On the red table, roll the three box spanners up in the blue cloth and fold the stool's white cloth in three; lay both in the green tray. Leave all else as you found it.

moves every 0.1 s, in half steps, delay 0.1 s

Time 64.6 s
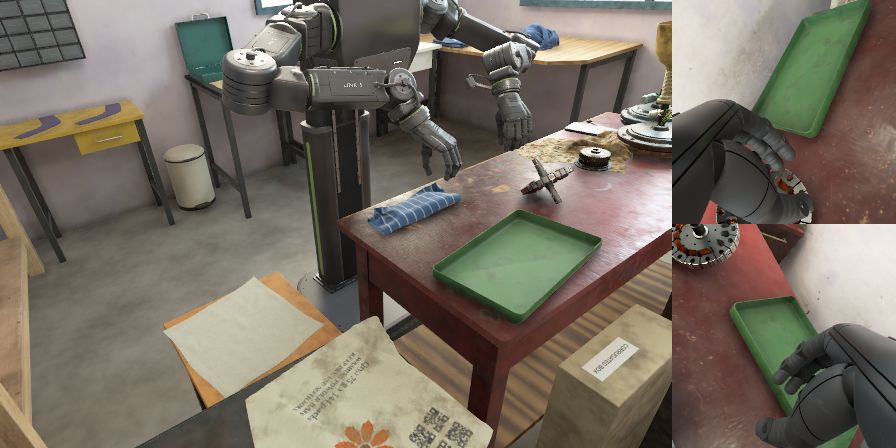C531 R547602463500600500591500459030t512518605i518560605m503561605r490561602l477563592e456544448 L594603497500600499489501599029t513482605i518439606m503439605r490439602l477438591e628568586

R499500502
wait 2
B499499495
B497498483
B495496472
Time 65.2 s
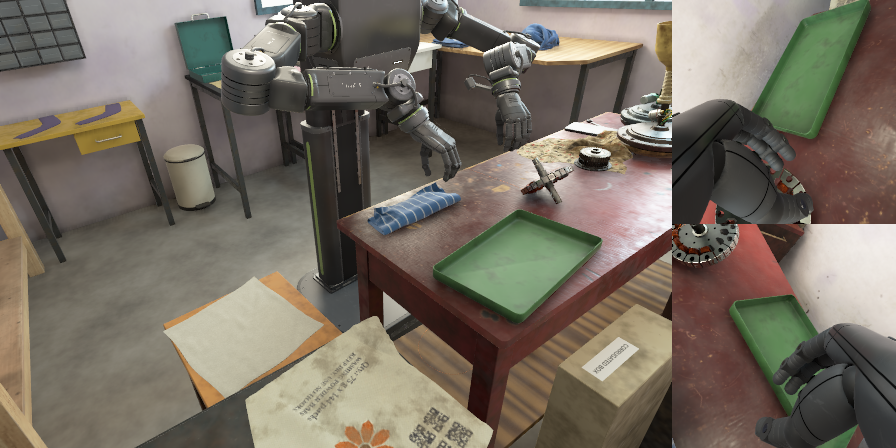C531 R545603462500600500591500458030t512518605i518560605m503561605r490561602l477563592e453544449 L593603495499600499490501600029t513482605i518439606m503439605r490439602l477438591e628568584

B495496470
B497497481
B499499490
R503500503 B499498489
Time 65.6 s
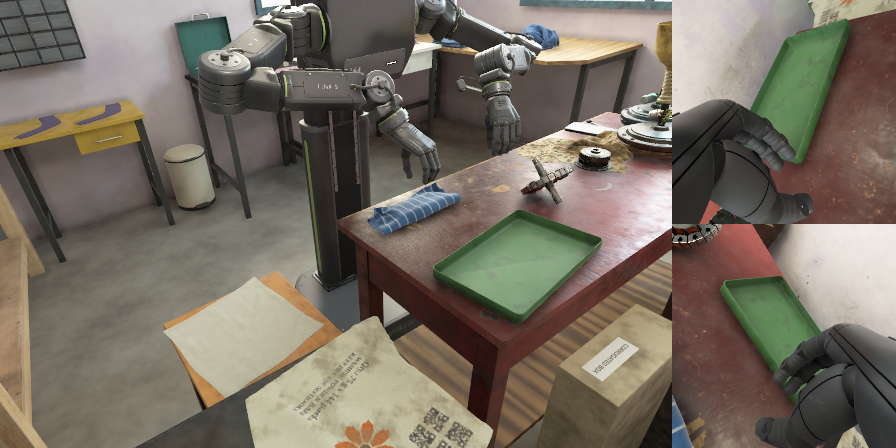C531 R536603460500600500588500452030t512518605i518560605m503561605r490561602l477563592e444544453 L586603490500600500497500600029t513482605i518439606m503439605r490439602l477438591e627568577

B499496480
B498493469
B497491460
B496489451
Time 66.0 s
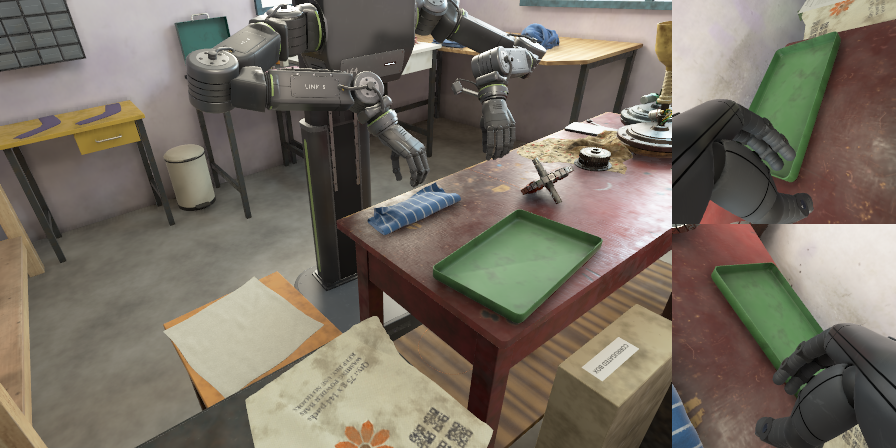C531 R526603458500600500584500445030t512518605i518560605m503561605r490561602l477563592e432544457 L577603484499600499505501600029t513482605i518439606m503439605r490439602l477438591e625568567

B496488443
B495487436
B494486430
B493484425
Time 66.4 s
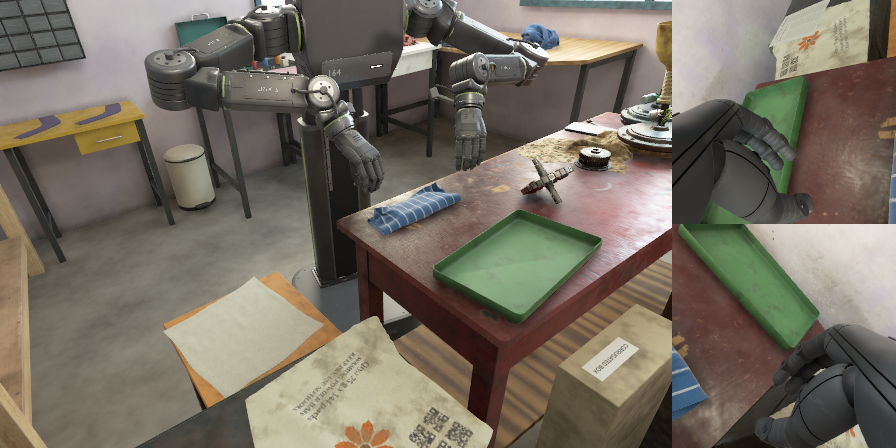C531 R500603455500600500573500431030t512518605i518560605m503561605r490561602l477563592e408544471 L556603471499600500522500597029t513482605i518439606m503439605r490439602l477438591e617568544

B493483420
B493482417
B493482415
B493482415
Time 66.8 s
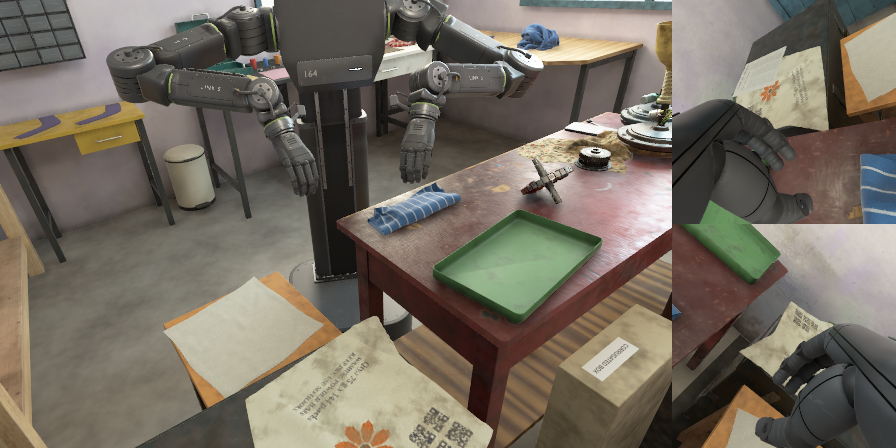C531 R466603458500600500555500416030t512518605i518560605m503561605r490561602l477563592e380544495 L523603461499600500545500589029t513482605i518439606m503439605r490439602l477438591e601568517

B493483415
B493483417
B493483420
B494484424
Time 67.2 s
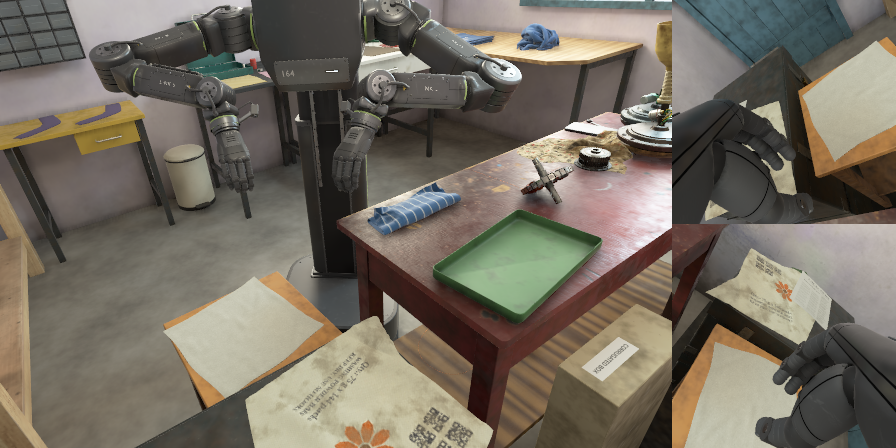C531 R433603469500600500533500406030t512518605i518560605m503561605r490561602l477563592e359544526 L490603458499600500565500576029t513482605i518439606m503439605r490439602l477438591e578568495

B494485429
B495487435
B495488442
B496490450
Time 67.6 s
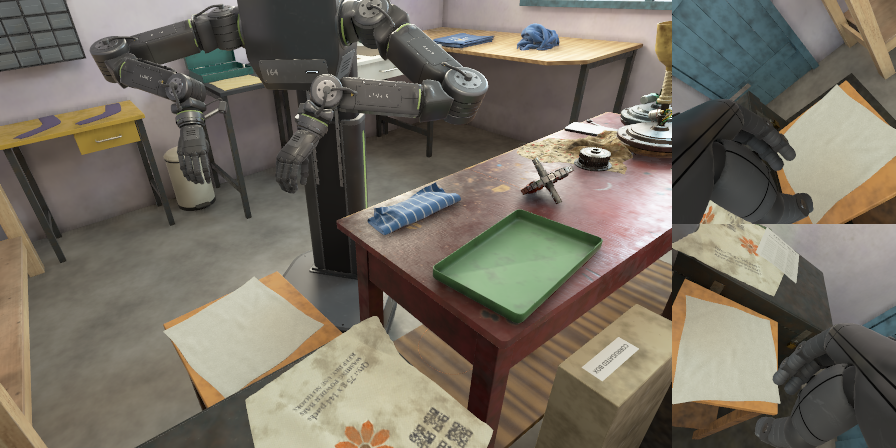C531 R407603485500600500513500401030t512518605i518560605m503561605r490561602l477563592e348544553 L461603463499600500579500561029t513482605i518439606m503439605r490439602l477438591e557568481

B497491459
B498493468
B499495477
B499497487
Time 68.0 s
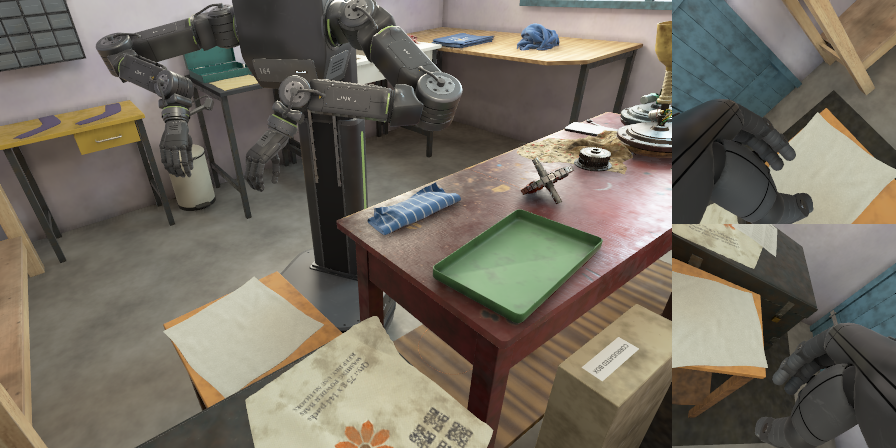C531 R398603493500600500504500400030t512518605i518560605m503561605r490561602l477563592e344544568 L449603466500600500584500554029t513482605i518439606m503439605r490439602l477438591e545568475

hold
hold
hold
hold
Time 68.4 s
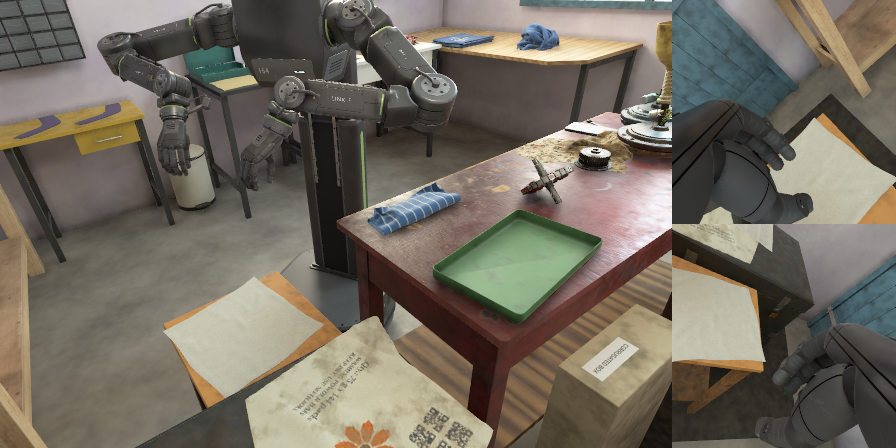C531 R398603494500600500504500400030t512518605i518560605m503561605r490561602l477563592e344544569 L449603466499600500584501554029t513482605i518439606m503439605r490439602l477438591e544568475

hold
hold
R502508501e500510500 L500508503e498510499
R502524501e500526500 L502524501e498526499
R502542501e500542500 L502542501e498542499
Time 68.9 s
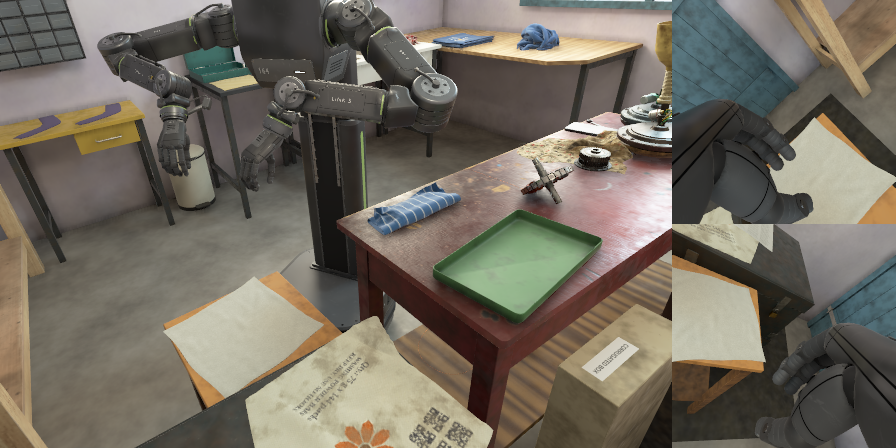C531 R398605494500600500504500400030t512518605i518560605m503561605r490561602l477563592e344546569 L449605466499600500584501554029t513482605i518439606m503439605r490439602l477438591e544569475

R502550501e500552500 L502550501e498552499
R500548503e500548500 L502548501e498550499
R500534503e500536500 L500532503e498536499
hold
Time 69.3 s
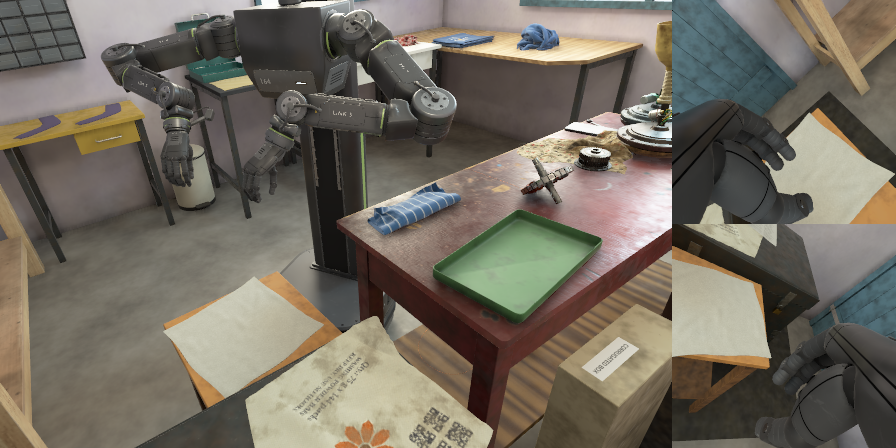C531 R398611494500600500504500400030t512518605i518560605m503561605r490561602l477563592e344553569 L449611466499600500584500554029t513482605i518439606m503439605r490439602l477438591e544576475

hold
R502500501 L502502501
hold
hold
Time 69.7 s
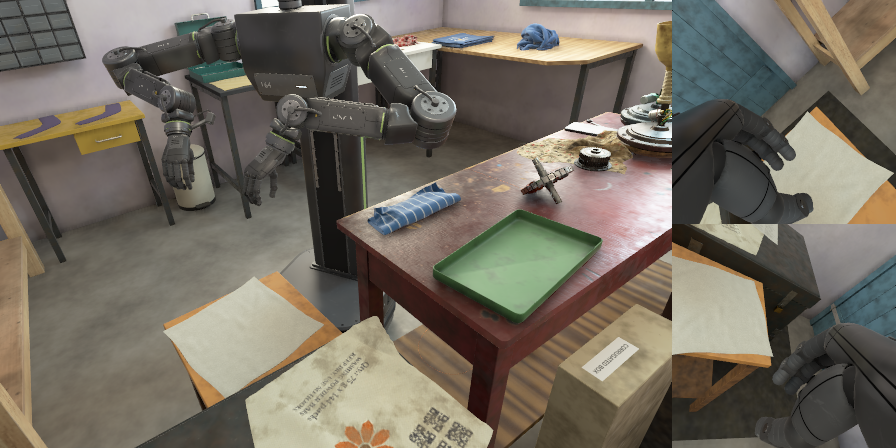C531 R398612494500600500504500400030t512518605i518560605m503561605r490561602l477563592e344554569 L449612466499600500584501554029t513482605i518439606m503439605r490439602l477438591e544577475

hold
R509516492500502500500 L506514487500504500500
R519532480500504500500 L513532469500510500500
R534558463500506500500 L522556445500516500500
R545576449500508500500 L529576425500522500500
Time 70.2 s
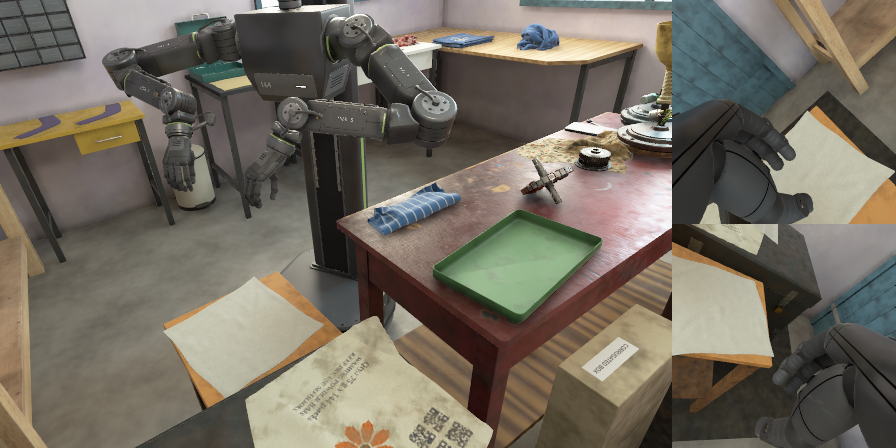C531 R400616491500600500502500400030t512518605i518560605m503561605r490561602l477563592e345557565 L450616463500600500586500550029t513482605i518439606m503439605r490439602l477438591e546577476

R554590441499508502500 L535588412499524502500
R558596437499510502500e555570416 L537594403499526502500
R561600436497510500500e564570418 L538598401499528502500
R559600435497510500500 L539598400497528500500
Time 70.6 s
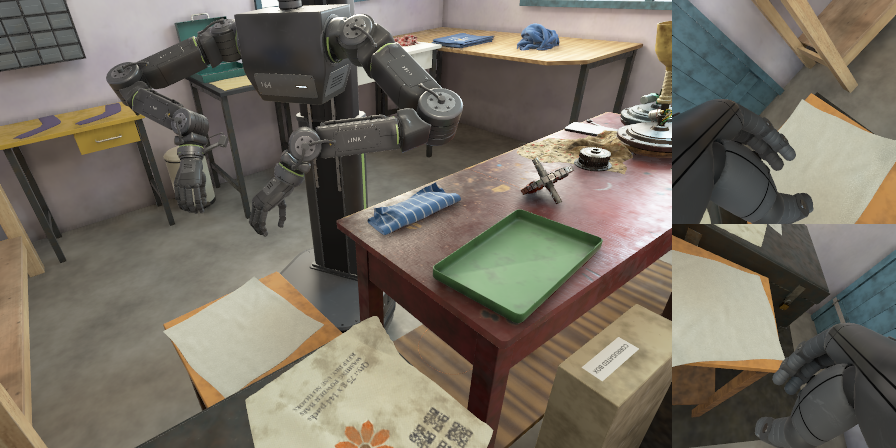C531 R407629483500600501498501400030t512518605i518560605m503561605r490561602l477563592e353567552 L455629450500600501592500539029t513482605i518439606m503439605r490439602l477438591e548576477

R559602435497510500500 L539598400497528500500
R559600435498510499500 L539598400497528500500
R558596437498510499500 L537594403497526500500
R554590441498510499500e585558445 L534588409497526500500
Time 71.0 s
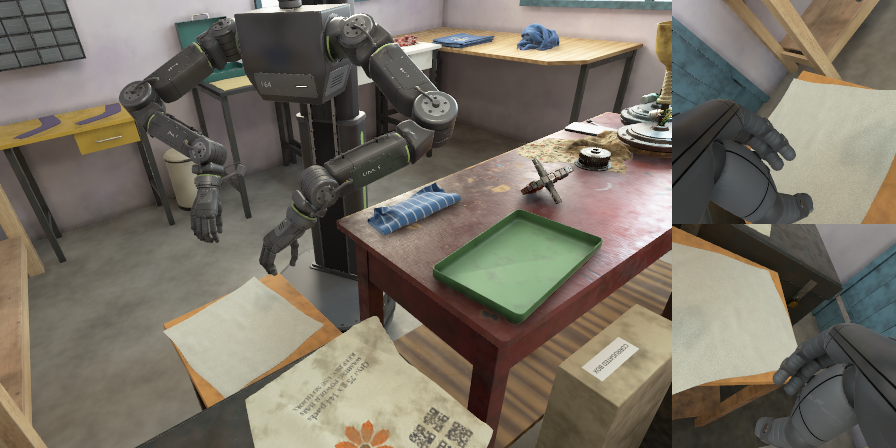C531 R416644472500600501493501400030t512518605i518560605m503561605r490561602l477563592e365578542 L460645435500600501597500525029t513482605i518439606m503439605r490439602l477438591e543579475

R545574452497508500500 L527572427497522500500
R532556464499506502500 L522556445497516500500
R521532478 L513532469497510500500
R511516491
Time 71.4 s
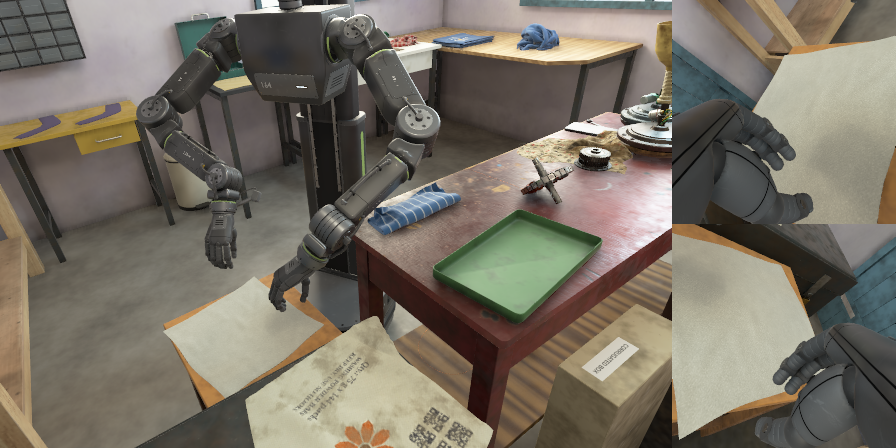C531 R423656464500600501489501401030t512518605i518560605m503561605r490561602l477563592e375584536 L465656423500600501599500514029t513482605i518439606m503439605r490439602l477438591e534584474

hold
L500500500
hold
hold
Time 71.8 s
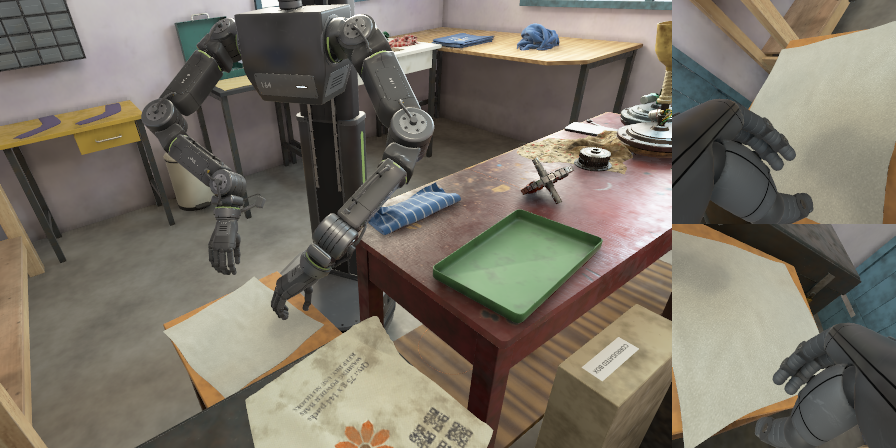C531 R424657463500600500488500401030t512518605i518560605m503561605r490561602l477563592e376585536 L465657421500600500599500512029t513482605i518439606m503439605r490439602l477438591e533585474

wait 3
L499496504
R497498503
hold
hold
R499498502
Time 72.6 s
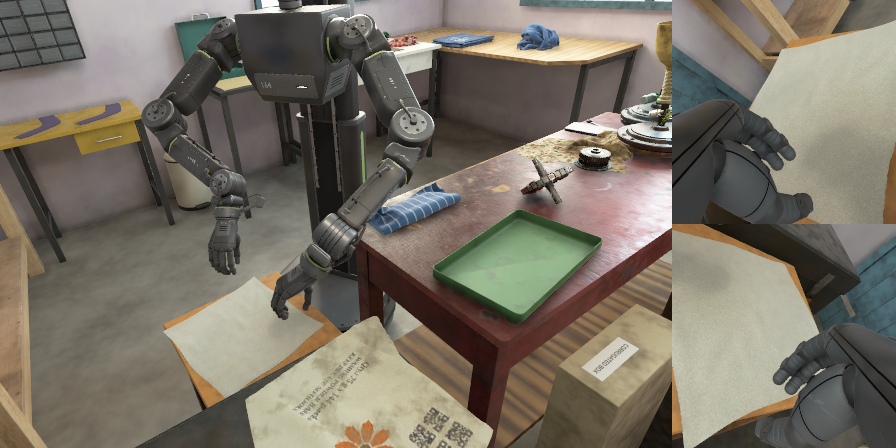C531 R423657463500600500488500401030t512518605i518560605m503561605r490561602l477563592e375585536 L465657422500600500599500512029t513482605i518439606m503439605r490439602l477438591e533585474

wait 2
R498508493498512499500 L495508496500488500500
R498520483498524499500 L492520488500476500500
R496534473500538500500 L490532481500462500500
R497540466500546500500 L489540475500454500500
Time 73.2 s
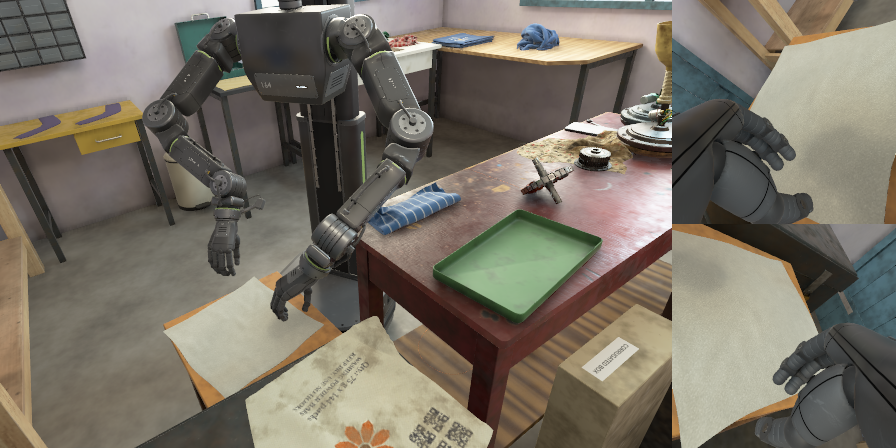C531 R423660461500600500479500402030t512518605i518560605m503561605r490561602l477563592e379587535 L464660420500600500598500522029t513482605i518439606m503439605r490439602l477438591e531586475

R497544463499550502500 L487544471500450500500
R497544463499552502500 L487544471500450500500
R496542468499548502500e583520475 L488542474498454499500
R496538473499542502500 L490538478498460499500
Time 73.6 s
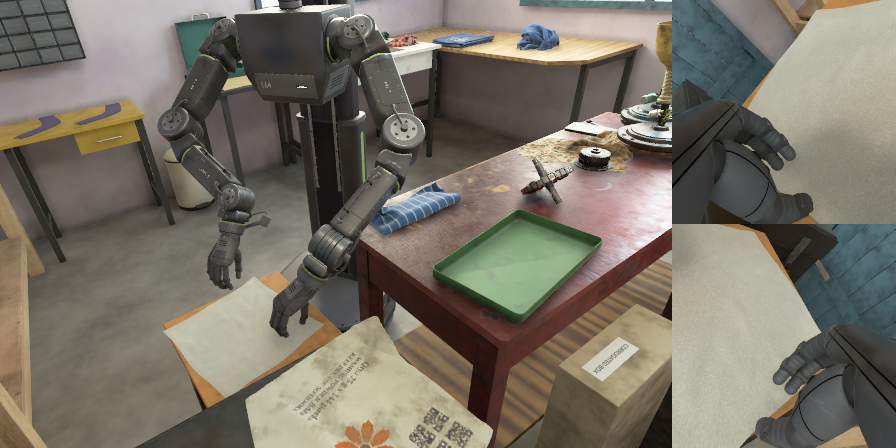C531 R422667455500600500454500411030t512518605i518560605m503561605r490561602l477563592e391592532 L463667415500600501588500547029t513482605i518439606m503439605r490439602l477438591e526588475

R497534482499528502500 L493534486497472500500
R499528492 L495528493
R500520497498506499500 L498518499
hold
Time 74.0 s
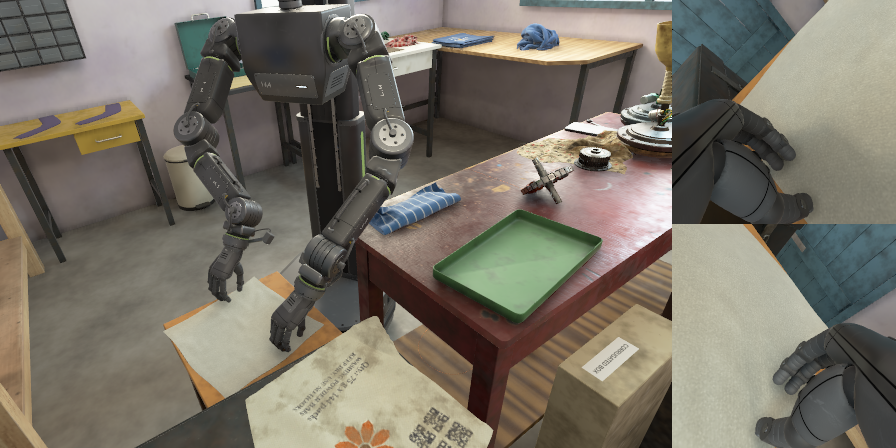C531 R422672453500600500443500418030t512518605i518560605m503561605r490561602l477563592e399594530 L462672413499600500582500557029t513482605i518439606m503439605r490439602l477438591e521591476

L500502503
hold
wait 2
L500500503
R499500502 L500502503
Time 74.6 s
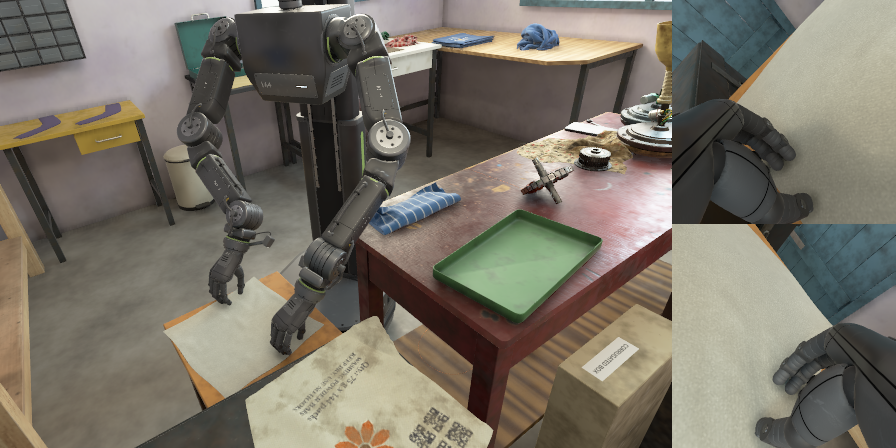C531 R422672453500600500443500418030t512518605i518560605m503561605r490561602l477563592e399594530 L462673413499600500582501557029t513482605i518439606m503439605r490439602l477438591e521591476

R499502502
Rt501500500 L500504503
hold
Li500500499
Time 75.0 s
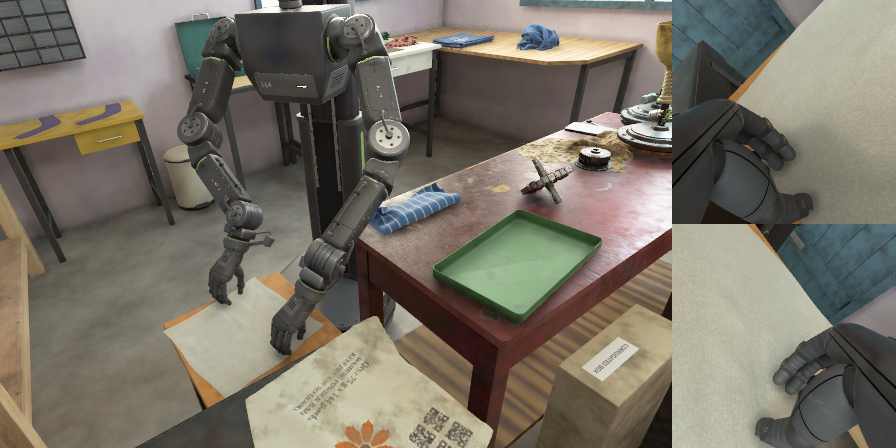C531 R422672453500600500443500418030t512518605i518560605m503560605r490561602l477563592e399594530 L462673413499600500582501557029t513482604i518439606m503439605r490439602l477438591e520591476

hold
Ri500501500
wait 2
Rt500505500i500496500m500496500r500495500l500496500 L499502504500500500500t500495500i500503501m500505500r500504500l500505500
hold
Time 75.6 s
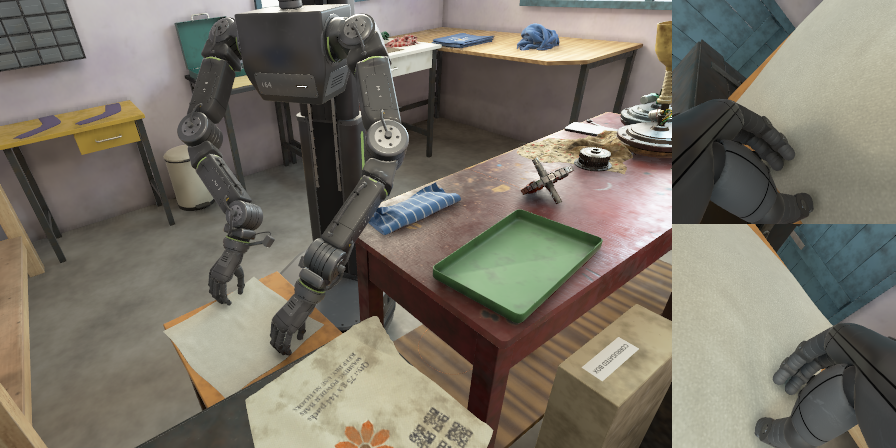C531 R422672453500600500443500418029t512518605i518560605m503560605r490560602l477562592e400594530 L462673413500600500582500557029t513482604i518440605m503440605r490440602l477438592e520591476

Rt500505500i500496500m500495500r500495500l500496500 Li500504500m500505500r500504500l500505500
Rt500505500i500495500m500495500r500495500l500495500 L500500503t500495500i500506500m500505500r500504500l500505500
Rt500505500m500495500r500495500l500495500 Lt500495500i500506500m500505500r500504500l500505500
Rt500505500i500495500m500495500r500495500l500495500 Li500505500m500505500r500504500l500505500
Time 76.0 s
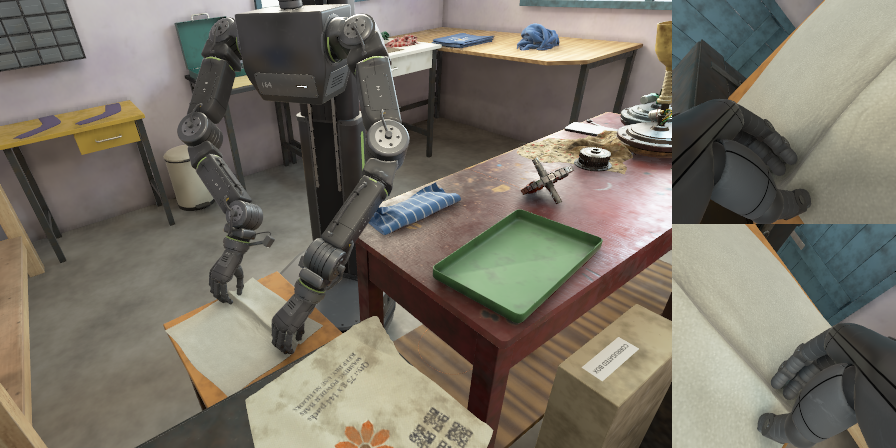C531 R422672452500600500443500418019t512523605i518554605m503554605r490553602l477556592e400594529 L462673413500600500582500557018t513477605i518446606m504447605r490445602l477445592e520591476

Rt501506500i500495500m500495500r500495500l500494500 Lt500495500i500506500m500505500r500504500l500505500
R497500503t501506500i500495500m500495500r500495500l500494500 Lt500495500i500506500m500505500r500504500l500504500
Rt501506500i500495500m500495500r500495500l500494500 Lt500495500i500506500m500505500r500504500l500505500
Rt500507500i500495500m500495500r500495500l500494500 L499502504t500494500i500507500m500506500r500504500l500505500
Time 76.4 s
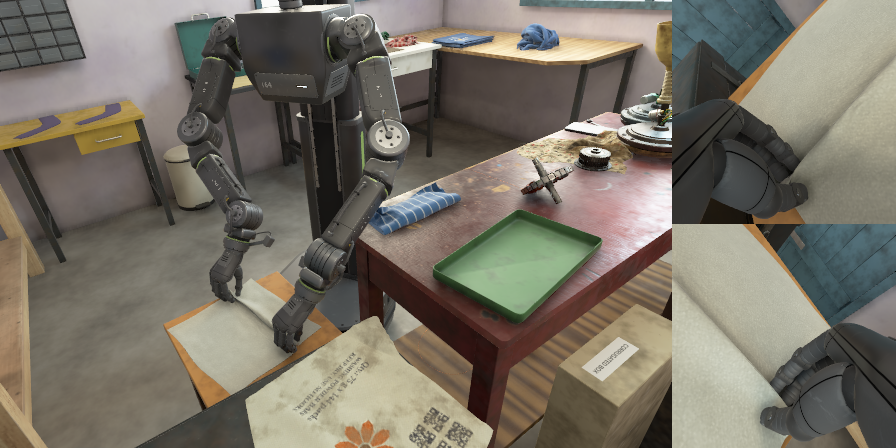C531 R422672453500600500443500418007t513529605i518549605m503548605r490547602l477549592e399594530 L462673413500600500582500557007t513472605i518452606m504452606r490450602l477451592e520591476

R500502503t500507500i500495500m500495500r500495500l500494500 Lt500494500i500507500m500506500r500504500l500505500
Rt500507499i500494500m500495500r500495500l500494500 L500502503t500494500i500507499m500506500r500504500l500505500
Rt500508499i500494499m500495500r500495500l500494499 L500502503t500493499i500506498m500506499r500504500l500505500
R499502502t500508499i500493498m500494500r500495500 L500502503t500494498i499502499m500502498r500506500l500505500
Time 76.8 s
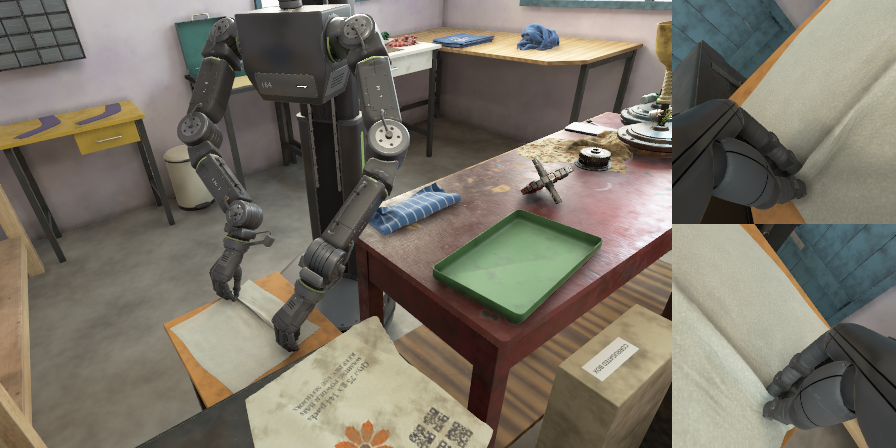C531 R422672453500600500443500418000t512533606i518545606m503543606r490541602l476542592e399594530 L462672413499600500582501557000t513470606i518458605m503457606r490455602l476457592e520591476

Rt500507498i499496499m500498499 Lt501488496i499505498m500505498r500507500
Rt501512496i499494498m501497498 Lt501483494i499507497m500506497
Rt502519494i498490496m501494497 Lt501481494i499508497
Rt502519494i499489496 L500500503
